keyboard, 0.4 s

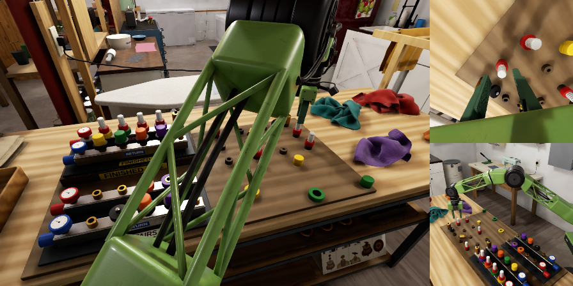R 313 420 729, 0 100 0, -26 0 -97, 44. Base. Camera 1367, 0 59 81, 100 0 0

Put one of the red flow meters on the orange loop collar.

> f39
